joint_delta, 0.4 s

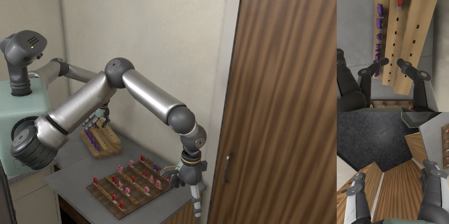R joints 128 -11 112 97 71 35 95, 501 -451 1297, 0 0 -100, 0 100 0, 126, tips 0 -75 145, 23 74 147, 0 74 147, -23 74 147. L joints 89 69 -117 74 -70 -1 -73, 444 611 999, -11 15 -98, 98 18 -8, 17, tips 0 18 145, 23 -102 129, 0 -17 147, -23 -103 129. Torso joints 932. Base. Camera 101 -1130 2006, 38 81 -45, 92 -40 5

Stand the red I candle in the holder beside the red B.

R500499500501500500500500 L475464545609482476660501t500500500i500500500m500500500r500500500 B500500500
